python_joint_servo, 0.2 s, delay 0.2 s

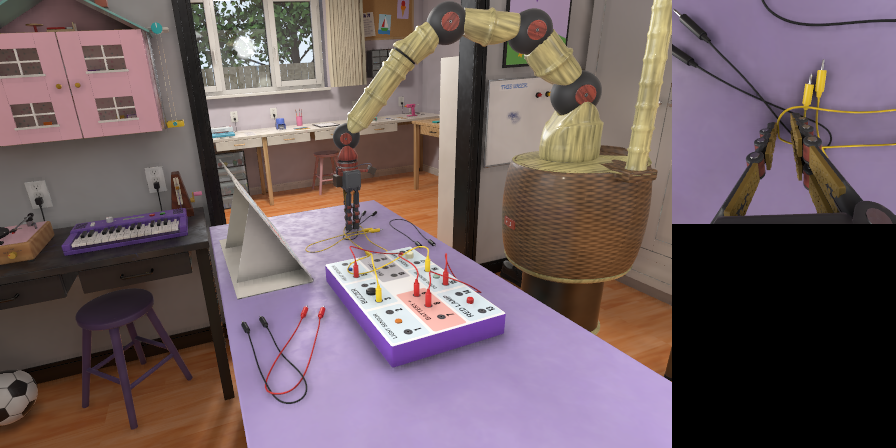R joints 9 39 31 70 0 39 -24, 692 -108 30, 1 0 -100, -24 97 0, 20. Torso joints 262. Base. Camera 847 1167 490, -8 -94 -34, -99 11 -6
arm.servo_j([0.163, 0.687, 0.534, 1.229, 0.005, 0.677, -0.412])
arm.gripper.move(0.020)
torso.move(0.262)
base.move(0.000, 0.000, 0.000)

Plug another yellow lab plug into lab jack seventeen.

arm.servo_j([0.126, 0.576, 0.519, 1.293, 0.004, 0.741, -0.239])
arm.gripper.move(0.027)
